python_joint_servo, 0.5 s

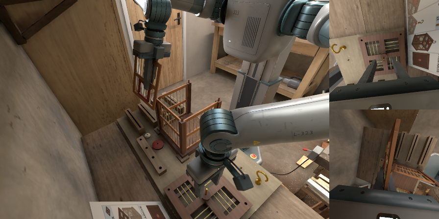R joints 108 12 -101 93 -89 81 -19, 655 24 301, 28 -2 -96, -95 -17 -27, 6. L joints 94 51 -109 88 93 -74 -49, 652 388 121, 0 0 -100, 100 7 0, 56. Torso joints 794. Base. Camera 826 526 623, -31 -69 -65, -87 48 -9
right.servo_j([1.889, 0.203, -1.760, 1.616, -1.552, 1.405, -0.328])
right.gripper.move(0.006)
left.servo_j([1.647, 0.887, -1.901, 1.539, 1.621, -1.299, -0.861])
left.gripper.move(0.056)
torso.move(0.794)
base.move(0.000, 0.000, 0.000)

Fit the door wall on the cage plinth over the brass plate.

right.servo_j([2.001, 0.072, -1.647, 1.712, -1.332, 1.491, -0.084])
right.gripper.move(0.000)
left.servo_j([1.649, 0.886, -1.901, 1.538, 1.622, -1.301, -0.860])
torso.move(0.793)
